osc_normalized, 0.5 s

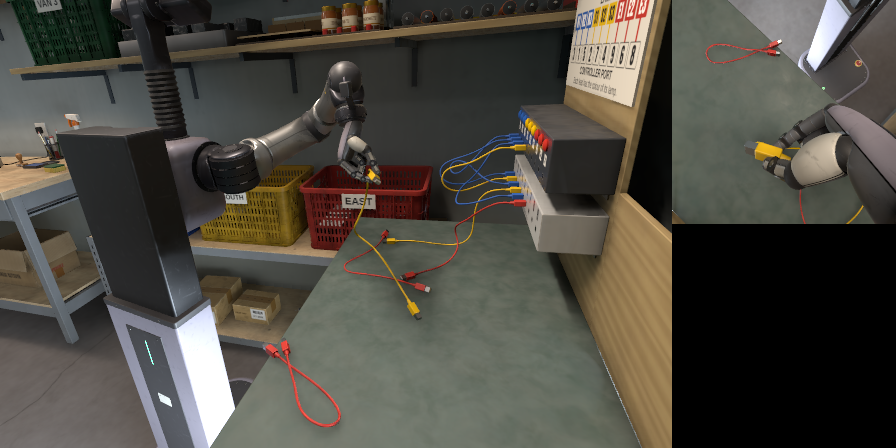R 100 -491 311, -12 -78 -61, -26 62 -74, 1, tips 13 30 104, 14 49 105, 6 38 53, -9 37 47. Base. Camera -579 -794 521, 80 46 -39, 47 -88 -7

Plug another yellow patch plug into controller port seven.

[0.205, -0.241, 0.651, -0.357, -0.321, 0.427, 1.00, 0.000, 0.000, 0.000, 0.000, 0.000, 0.000, 0.000, 0.000, 0.000, 0.000, 0.000, 0.000, 0.000, 0.000, 0.000]
